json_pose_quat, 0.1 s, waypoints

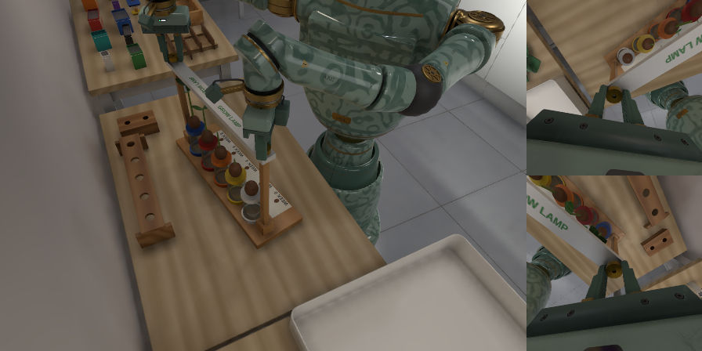R 392 -402 320, 0 0 -100, 52 -86 0, 26. L 558 -27 319, 0 0 -100, -95 -31 0, 27. Base. Camera 984 238 821, -55 -35 -76, -52 85 -1
{"right": {"position": [0.392, -0.402, 0.320], "rotation": [0.001, -0.963, -0.268, -0.001], "gripper": 0.026}, "left": {"position": [0.558, -0.027, 0.319], "rotation": [0.001, 0.809, -0.588, 0.000], "gripper": 0.027}, "base": [0.000, 0.000, 0.000]}

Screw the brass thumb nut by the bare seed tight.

{"right": {"rotation": [0.001, -0.964, -0.265, -0.001], "gripper": 0.019}, "left": {"position": [0.558, -0.026, 0.319], "rotation": [0.001, 0.809, -0.588, -0.001], "gripper": 0.017}, "base": [0.000, 0.000, 0.001]}
